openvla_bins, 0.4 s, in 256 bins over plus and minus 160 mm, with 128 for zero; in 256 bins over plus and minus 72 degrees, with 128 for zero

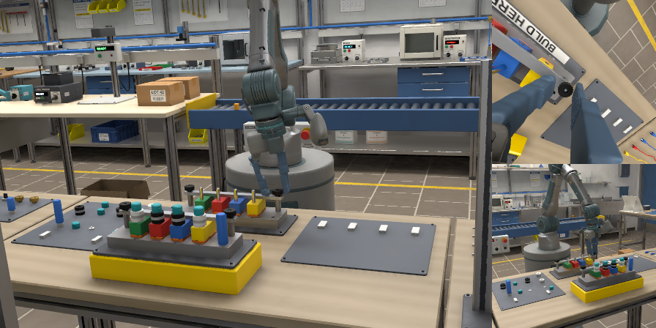R 88 58 1404, 21 94 26, 98 -22 1, 32. Base. Camera 496, -6 -97 -25

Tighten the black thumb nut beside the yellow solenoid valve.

123 127 135 123 43 105 92 128 128 128
